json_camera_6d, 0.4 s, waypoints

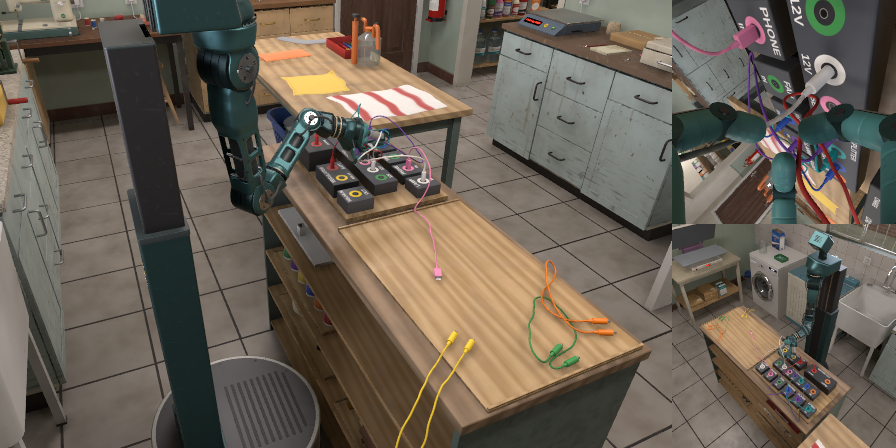R 102 -232 1638, 51 22 83, -86 11 50, 26, tips 0 -23 136, 18 10 137, -18 10 137. Base. Camera 1717, 1 -84 -54
{"arm": {"position": [0.102, -0.232, 1.638], "rotation": [-0.021, 0.969, -0.245, -0.858, 0.108, 0.502], "gripper": 0.026, "thumb": [0.000, -0.023, 0.136], "index": [0.018, 0.010, 0.137], "middle": [-0.018, 0.010, 0.137]}, "base": [0.000, 0.000, 0.000]}

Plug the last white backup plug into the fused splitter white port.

{"arm": {"position": [0.098, -0.240, 1.627], "rotation": [-0.020, 0.968, -0.249, -0.857, 0.112, 0.503], "gripper": 0.025, "thumb": [0.000, -0.021, 0.136], "index": [0.018, 0.010, 0.137], "middle": [-0.018, 0.010, 0.137]}, "base": [0.000, 0.000, 0.001]}
